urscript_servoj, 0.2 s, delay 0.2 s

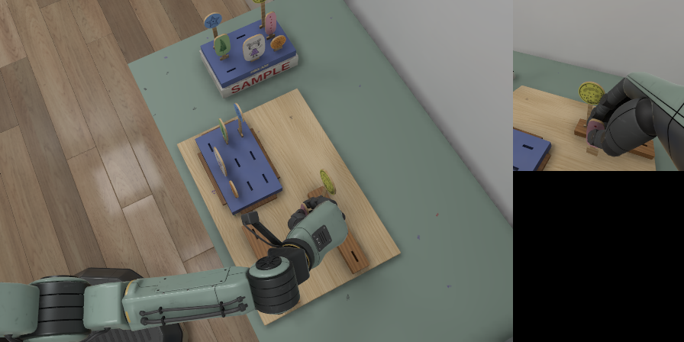R joints 22 24 76 37 -70 -14, 723 -83 939, 7 47 -88, 100 -5 5, 1, tips 19 45 148, 31 65 150, 8 64 150, -14 50 71. Torso joints 741. Camera 543 -293 1846, 14 35 -93, 88 -47 -4
servoj([0.3792, 0.4245, 1.3293, 0.6455, -1.2159, -0.2358])
rq_move(253)
set_thumb([0.019, 0.045, 0.148])
set_index([0.031, 0.065, 0.150])
set_middle([0.008, 0.064, 0.150])
set_ring([-0.014, 0.050, 0.071])
set_torso([0.741])

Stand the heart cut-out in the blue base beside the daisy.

servoj([0.2426, 0.2612, 1.5786, 0.5625, -1.2199, -0.0677])
rq_move(254)
set_thumb([0.020, 0.049, 0.147])
set_index([0.030, 0.063, 0.149])
set_middle([0.008, 0.061, 0.149])
